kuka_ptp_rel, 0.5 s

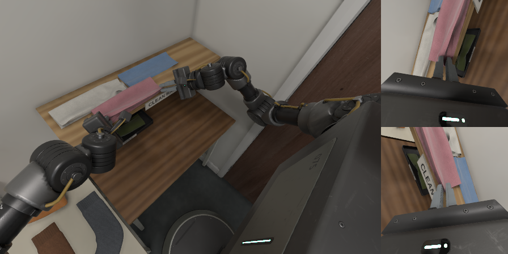R joints 31 27 -12 114 -69 -46 11, 615 -193 354, 74 42 -53, 63 -15 76, 8. L joints 71 32 -84 112 -36 -50 39, 616 57 355, 72 -42 -55, -64 -10 -76, 7. Torso joints 910. Camera 224 172 868, 30 -49 -82, -73 -67 13

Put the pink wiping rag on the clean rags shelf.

R: PTP_REL {A1 0.30, A2 0.39, A3 0.10, A4 1.41, A5 -0.43, A6 -0.27, A7 0.82}
R: GRIP(17.4)
L: PTP_REL {A1 0.33, A2 0.20, A3 0.35, A4 1.27, A5 -0.31, A6 -1.10, A7 0.27}
L: GRIP(21.9)
